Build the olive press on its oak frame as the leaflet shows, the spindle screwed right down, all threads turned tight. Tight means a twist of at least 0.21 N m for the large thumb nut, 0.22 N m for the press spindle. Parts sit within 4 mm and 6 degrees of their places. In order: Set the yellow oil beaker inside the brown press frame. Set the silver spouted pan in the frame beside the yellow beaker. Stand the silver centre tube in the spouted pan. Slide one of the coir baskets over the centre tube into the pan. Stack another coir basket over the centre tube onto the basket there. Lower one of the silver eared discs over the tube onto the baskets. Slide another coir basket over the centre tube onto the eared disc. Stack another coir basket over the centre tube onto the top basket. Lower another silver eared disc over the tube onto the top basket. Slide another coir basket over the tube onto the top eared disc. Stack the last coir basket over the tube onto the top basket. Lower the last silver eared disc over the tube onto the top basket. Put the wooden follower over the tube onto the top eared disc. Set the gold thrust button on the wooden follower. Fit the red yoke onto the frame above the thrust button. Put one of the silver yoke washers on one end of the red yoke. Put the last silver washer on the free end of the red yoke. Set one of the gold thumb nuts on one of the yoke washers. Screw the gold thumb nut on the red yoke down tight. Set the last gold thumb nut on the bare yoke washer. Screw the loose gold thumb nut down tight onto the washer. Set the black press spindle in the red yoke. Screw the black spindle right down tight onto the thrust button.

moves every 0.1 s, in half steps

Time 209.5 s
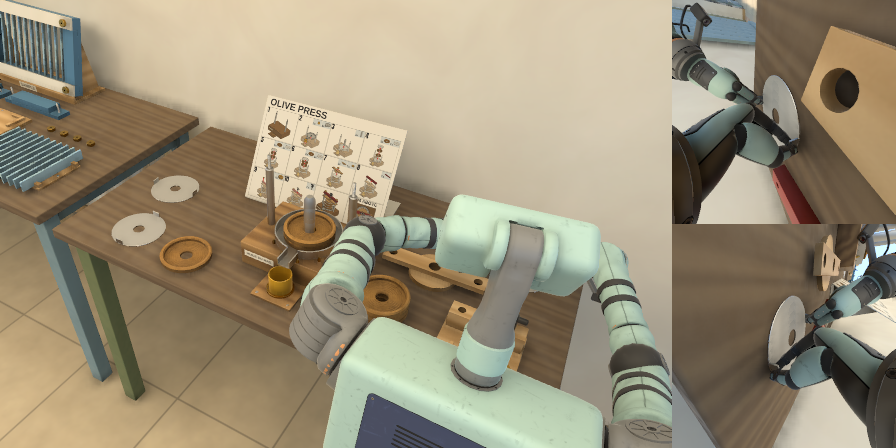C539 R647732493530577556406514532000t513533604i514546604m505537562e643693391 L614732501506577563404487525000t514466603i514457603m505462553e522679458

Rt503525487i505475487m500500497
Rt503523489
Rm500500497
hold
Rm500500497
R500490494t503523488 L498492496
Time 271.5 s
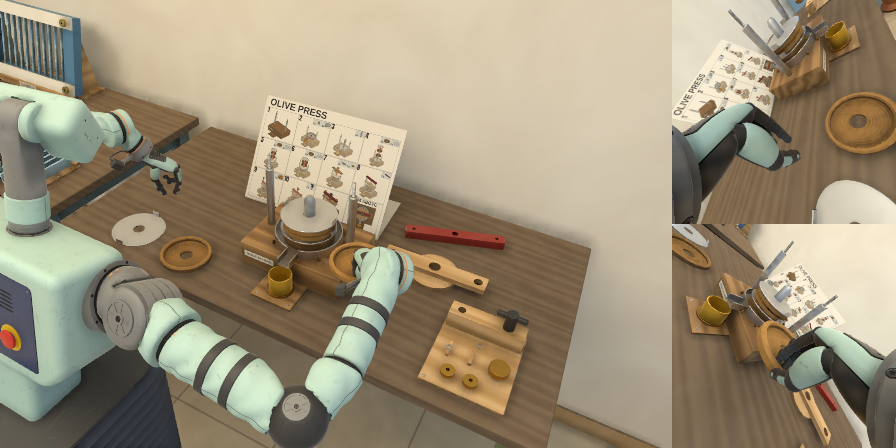C539 R519695446498597522486478597004t514533603i519550604m505549605e494673351 L403701524500600500402500479006t513474604i513447605m505464562e307658525

R413440521t499517492i499490496
R419444539
R432452558502496502500
R446456575502494502500
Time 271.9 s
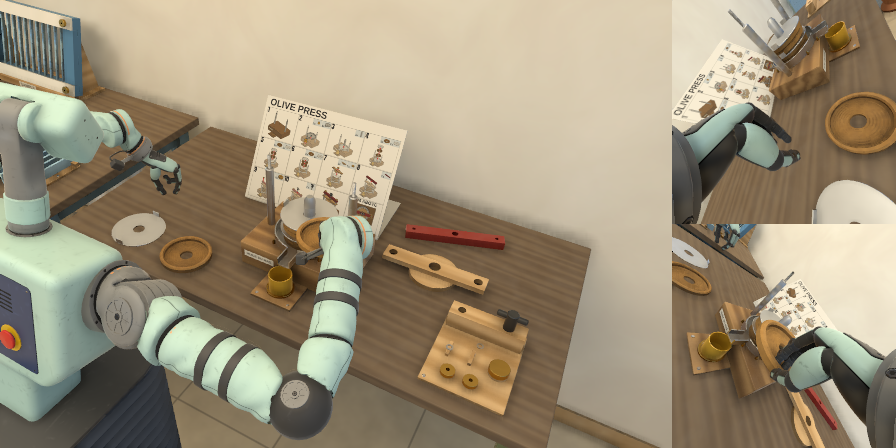C539 R502684454498597522485478596003t514533603i520549604m505549605e496665354 L403700524500600500402500479006t513474604i513447605m505464562e307658525

R461462589502494502500
R474470596502492502500
R484478598504492500500
R492484595504494500500
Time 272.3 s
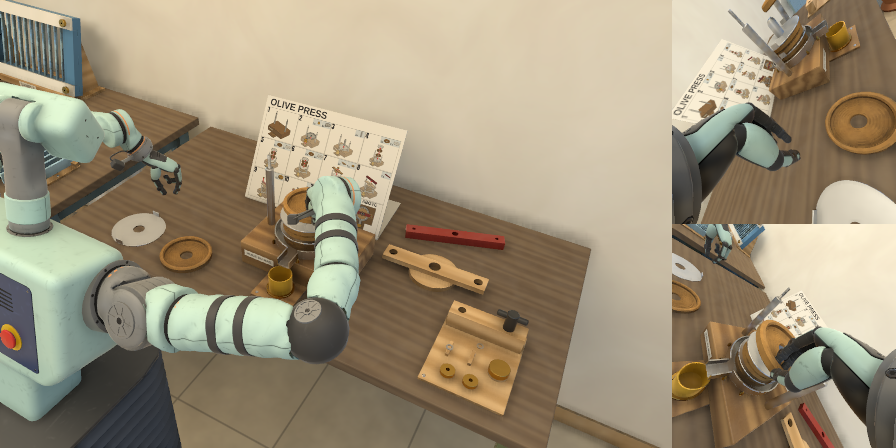C539 R496678475495597522480477595003t514533603i520549604m505549605e499643371 L403701524500600500402500479006t513474604i513447605m505464562e307658525

R497498581
R501510562
R503510532504500498500
R503506510e503504514
